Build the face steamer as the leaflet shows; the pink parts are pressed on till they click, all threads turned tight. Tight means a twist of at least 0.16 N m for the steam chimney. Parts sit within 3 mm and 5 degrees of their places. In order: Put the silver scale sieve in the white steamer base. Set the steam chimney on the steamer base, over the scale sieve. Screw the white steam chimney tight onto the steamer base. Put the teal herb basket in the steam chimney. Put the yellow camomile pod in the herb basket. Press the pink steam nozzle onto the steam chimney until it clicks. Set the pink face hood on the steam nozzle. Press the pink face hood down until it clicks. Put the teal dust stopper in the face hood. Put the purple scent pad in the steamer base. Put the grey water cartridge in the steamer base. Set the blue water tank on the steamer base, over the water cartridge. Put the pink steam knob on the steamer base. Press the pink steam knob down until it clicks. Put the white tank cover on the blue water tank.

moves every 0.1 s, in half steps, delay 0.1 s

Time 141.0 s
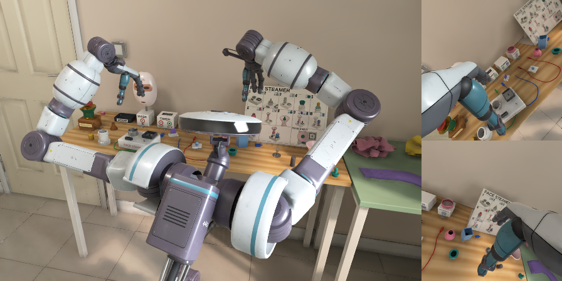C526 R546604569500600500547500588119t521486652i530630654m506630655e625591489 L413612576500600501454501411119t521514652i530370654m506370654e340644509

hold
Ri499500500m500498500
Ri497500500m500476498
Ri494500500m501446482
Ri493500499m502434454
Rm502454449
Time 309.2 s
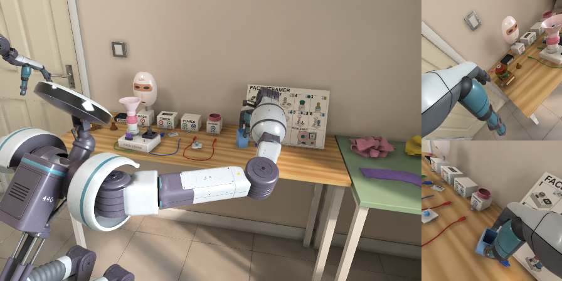C526 R545663597483599498480498598027t521525653i522589655m509554592e546647468 L296612600501600501453501412119t521514652i530370654m506370654e223644534

R500492500t501514498i502485497m500500496
R497478499t501514498m500500496
R490460499500502500500m500500496e499478506
R480448499500506500500m500500496e499470503
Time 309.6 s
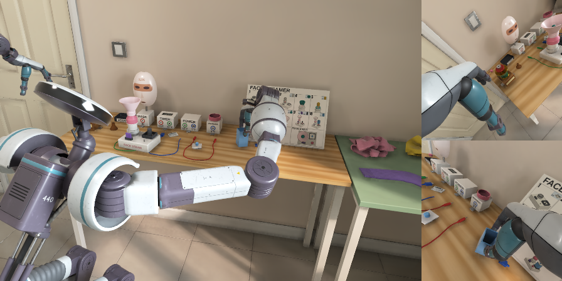C526 R545660597483599498480498598025t521525653i522588654m509554586e545646468 L296612600500600501453501412119t521514652i530370654m506370654e223644534

R460440497500508500500
R437438498500508500500m500500496
R415440498500510500500
R401442498500512500500
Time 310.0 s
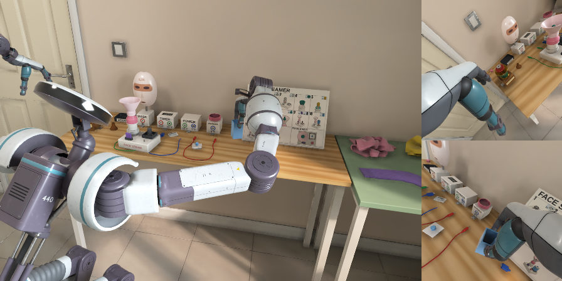C526 R535648597483599499486498599025t521525653i522588654m509554581e545641468 L296612600500600501453501412119t521514652i530370654m506370654e223644534

R392448496500514500500m500501498e498472504
R388454497501514502500e496466505
R386460498501514502500
R385464499501514502500
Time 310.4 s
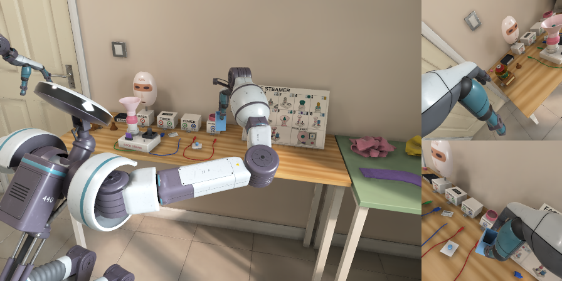C526 R514638596483599501496498600026t521525653i522588654m509555579e545635469 L296612600501600501453501412119t521514652i530370654m506370654e223644534

R384468497498514501500
R384470497498516501500e488468529
R384470497500516500500e484462534
R382472496500516500500e480460542
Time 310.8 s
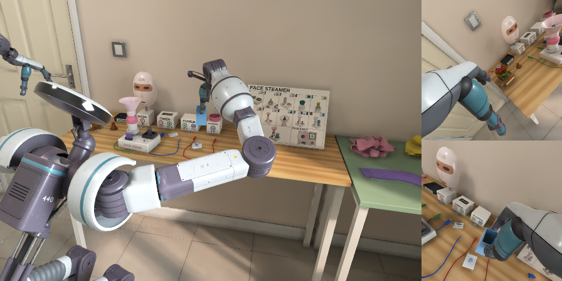C526 R490632596483599503507498600026t521525653i522588654m509555579e543630474 L296613600500600501453501412119t521514652i530370654m506370654e223644534

R381472497501514502500e476458547
R382480496498514501500
R382482499500516500500
R381486497500516500500e463456560
